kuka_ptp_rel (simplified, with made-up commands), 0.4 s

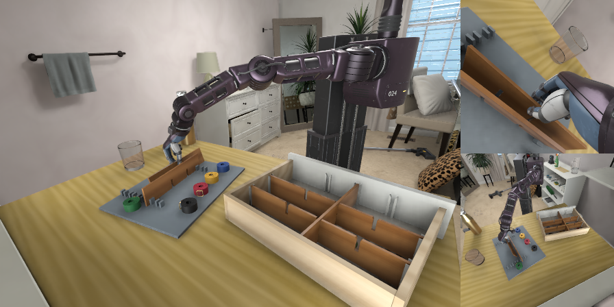R joints 79 113 -143 31 128 -50 56, -122 -747 57, 16 13 -98, -76 -61 -21, 2, tips 13 31 104, 20 46 105, 6 45 106, -8 33 50, -18 33 45. Torso joints 703. Base. Camera 631 -861 391, -85 36 -39, 41 91 -7

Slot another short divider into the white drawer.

PTP_REL {A1 0.90, A2 1.25, A3 5.66, A4 -0.83, A5 -6.32, A6 -2.68, A7 0.25}
GRIP(0.0)
SET_middle({middle_x 0.4, middle_y -0.7, middle_z -1.4})
SET_ring({ring_x 0.1, ring_y 0.9, ring_z -2.2})
SET_little({little_x -0.4, little_y 1.1, little_z -2.0})
